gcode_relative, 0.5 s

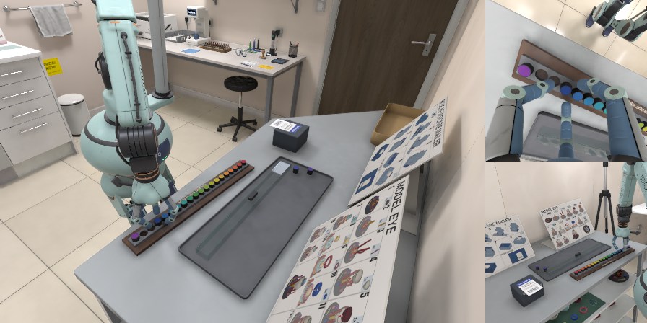R 334 -224 43, 0 1 -100, 11 99 0, 42, tips 0 -29 146, 25 14 146, -25 15 147. Base. Camera 798 -527 604, -44 69 -58, 84 55 2

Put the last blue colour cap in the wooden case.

G91 G1 X22.1 Y45.8 Z42.1 A-0.1 B0.5 C-14.4 S42.2
